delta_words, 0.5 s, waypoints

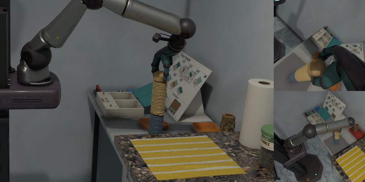R 130 462 1716, 0 100 -1, -46 0 89, 48, tips 15 15 124, 25 78 125, 6 78 125, -9 41 58, -21 41 53. Base. Camera 788, 2 30 95, 100 -8 0

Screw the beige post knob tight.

R down 1 away 1 cw 68 close 15t503529493i498485497m499483496r499502498l500501499 B500500500
